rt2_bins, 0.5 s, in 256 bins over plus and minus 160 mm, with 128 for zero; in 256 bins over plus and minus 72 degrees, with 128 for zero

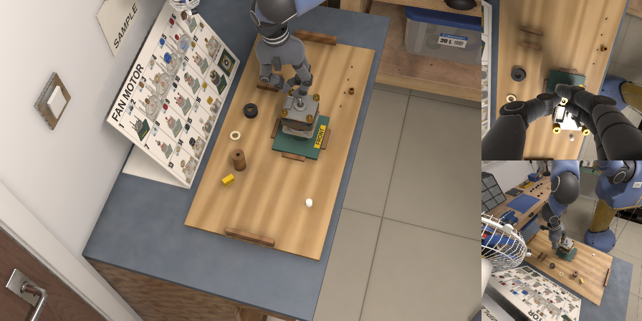R 534 -788 161, -11 8 -99, -84 52 14, 0, tips 0 -12 176, 15 0 174, -15 17 178. Base. Camera 862 10 1330, -11 -49 -87, -92 37 -10

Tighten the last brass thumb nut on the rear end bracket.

0 128 128 128 128 128 128 241 128 110 134 128 139 131 128 145 133 128 128 128
